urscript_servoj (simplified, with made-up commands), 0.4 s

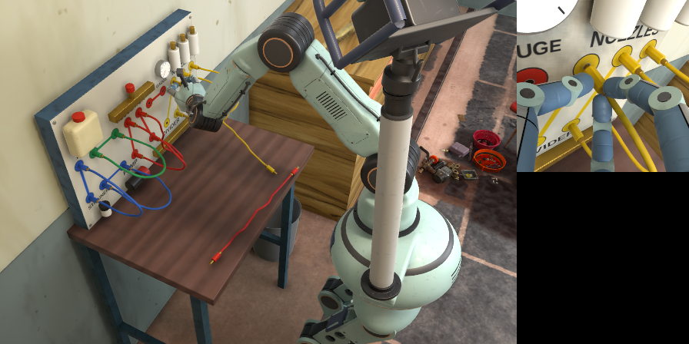R joints -3 35 106 -125 56 -101, 657 -134 1060, 74 -63 -23, -67 -69 -26, 9, tips 0 -18 147, 8 4 145, -9 4 145. Torso joints 289. Base. Camera -132 911 1948, 32 -64 -70, -89 -45 1
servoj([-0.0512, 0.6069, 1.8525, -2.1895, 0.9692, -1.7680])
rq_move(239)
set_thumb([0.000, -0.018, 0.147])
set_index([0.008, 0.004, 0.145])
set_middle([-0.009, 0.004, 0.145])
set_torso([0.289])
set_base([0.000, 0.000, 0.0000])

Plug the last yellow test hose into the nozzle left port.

servoj([-0.0537, 0.6266, 1.8057, -2.1748, 0.9540, -1.7948])
rq_move(255)
set_index([-0.004, -0.001, 0.138])
set_middle([0.002, -0.001, 0.139])
set_base([0.000, 0.000, -0.0001])
